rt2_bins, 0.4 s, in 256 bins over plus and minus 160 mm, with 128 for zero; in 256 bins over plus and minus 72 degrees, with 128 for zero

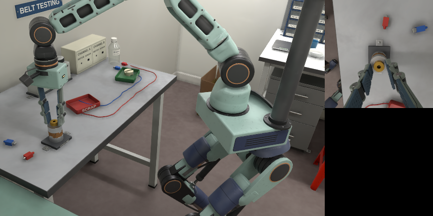R 611 -69 92, 0 1 -100, 88 -47 0, 32. Base. Camera 576 816 659, -30 -80 -52, -95 31 6

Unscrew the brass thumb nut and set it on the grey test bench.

0 128 128 128 128 129 47 195 128 128 128
